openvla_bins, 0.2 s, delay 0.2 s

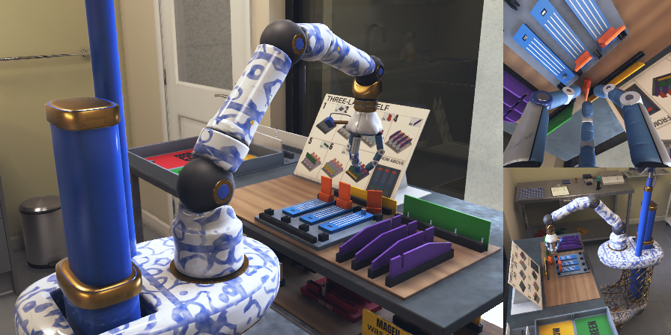R 291 -6 1406, -1 95 31, 57 -25 78, 23, tips 0 -20 147, 17 10 147, -16 10 147. Base. Camera 553, -2 -96 -29

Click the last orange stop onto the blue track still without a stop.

136 145 133 127 113 121 42 128 128 128 128 128 128 128 128 128 128 128 128
